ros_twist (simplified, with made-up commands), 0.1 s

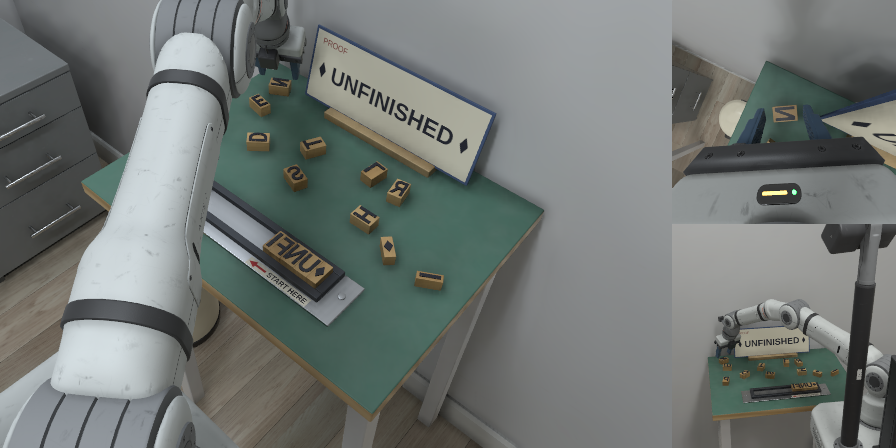R 730 496 52, 36 22 -90, 53 -85 0, 54. Camera 36 -217 745, 52 41 -75, 66 -75 5

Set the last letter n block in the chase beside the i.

twist: {linear: {x: -0.002, y: -0.003, z: -0.027}, angular: {x: 0.00, y: 0.00, z: 0.00}}
gripper: {position: 0.054}
